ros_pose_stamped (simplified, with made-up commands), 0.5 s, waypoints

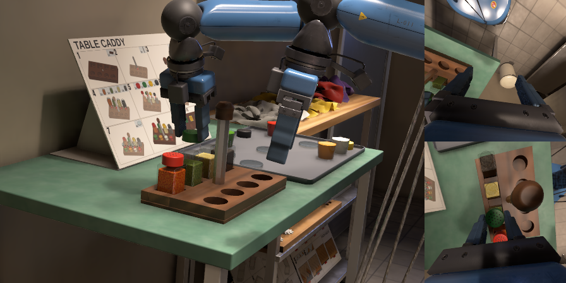R 489 29 129, -5 -29 -96, -99 16 0, 39. L 267 238 174, 17 3 -98, -12 99 0, 94. Base. Camera 46 1284 422, 30 -93 -23, -94 -32 8
right_pose: {position: {x: 0.4892, y: 0.0289, z: 0.1289}, orientation: {x: 0.640, y: -0.754, z: 0.095, w: 0.113}}
right_gripper: {position: 0.0391}
left_pose: {position: {x: 0.2672, y: 0.2380, z: 0.1744}, orientation: {x: -0.061, y: 0.994, z: 0.007, w: 0.087}}
left_gripper: {position: 0.0940}
base: {forward: 0.0000, left: 0.0000, turn_left: 0.000}

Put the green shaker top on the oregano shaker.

right_pose: {position: {x: 0.4886, y: 0.0313, z: 0.1011}, orientation: {x: 0.639, y: -0.755, z: 0.095, w: 0.115}}
right_gripper: {position: 0.0333}
left_pose: {position: {x: 0.2672, y: 0.2379, z: 0.1739}, orientation: {x: -0.056, y: 0.994, z: 0.006, w: 0.089}}
